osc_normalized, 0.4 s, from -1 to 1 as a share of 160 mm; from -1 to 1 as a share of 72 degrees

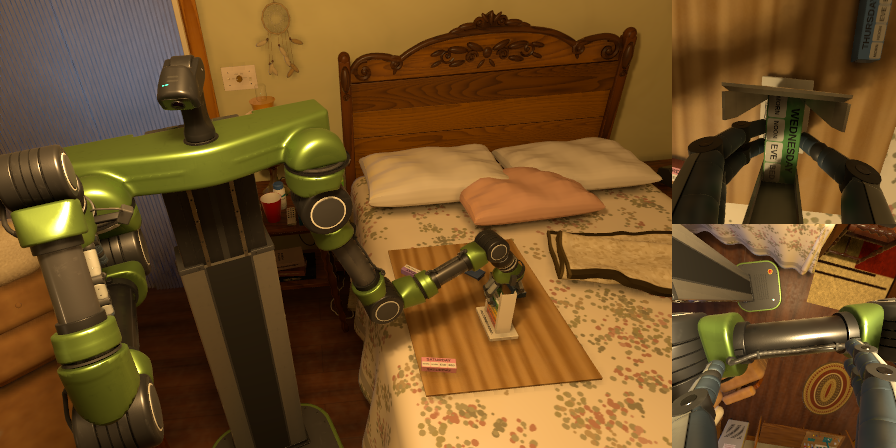R 259 -219 1409, 0 0 -100, 100 0 0, 126, tips 0 -75 146, 12 74 147, -12 74 147. L 118 759 858, -9 -1 -100, 31 95 -4, 30, tips 0 22 145, 12 -24 147, -12 -24 147. Base. Camera 951 -52 1881, -79 28 -55, 37 93 -7

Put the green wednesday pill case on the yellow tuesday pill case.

[0.000, 0.000, 0.000, 0.000, 0.000, 0.000, -1.00, 0.000, 0.000, 0.000, 0.000, 0.000, 0.000, 0.000, 0.000, 0.000, -0.001, 0.003, -0.015, 0.000, 0.000, 0.000, 0.77, 0.000, 0.032, 0.019, 0.000, -0.030, 0.018, 0.000, -0.031, 0.018, 0.000, 0.000, 0.000]
